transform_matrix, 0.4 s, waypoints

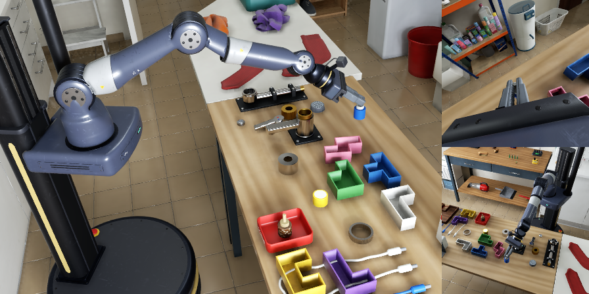R 864 204 919, 80 6 -59, 7 -100 0, 8. Camera 778 -1106 1750, -22 77 -60, 98 19 -10
matrix: 0.591 0.072 0.803 0.864 0.045 -0.997 0.056 0.204 0.805 0.003 -0.593 0.919; gripper: 0.008

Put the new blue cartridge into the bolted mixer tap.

matrix: 0.604 -0.059 0.795 0.741 -0.032 -0.998 -0.050 0.183 0.797 0.005 -0.605 0.972; gripper: 0.000
